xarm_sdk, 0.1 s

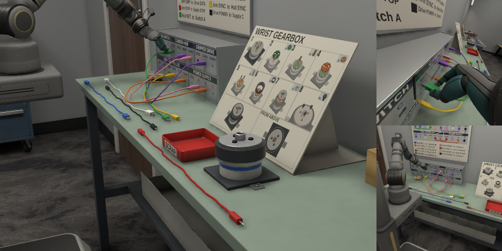R 592 124 930, 54 0 -84, 0 -100 -1, 3, tips 14 28 104, 13 50 106, 6 38 52. Base. Camera -33 -1678 1224, 35 89 -30, 93 -38 -4
arm.set_servo_cartesian([592.1, 124.0, 930.0, -179.5, -32.8, -0.5])
arm.set_gripper_position(33)
arm.move_thumb(14.4, 28.3, 104.3)
arm.move_index(13.1, 49.6, 105.5)
arm.move_middle(5.7, 38.5, 52.1)
base.move(0.0, 0.0, 0.0)

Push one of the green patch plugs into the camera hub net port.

arm.set_servo_cartesian([596.7, 125.0, 929.8, -179.4, -32.9, -0.4])
arm.set_gripper_position(0)
arm.move_thumb(17.4, 53.1, 93.2)
arm.move_index(19.1, 22.7, 91.6)
arm.move_middle(5.7, 38.5, 52.0)
base.move(0.1, 0.0, 0.0)
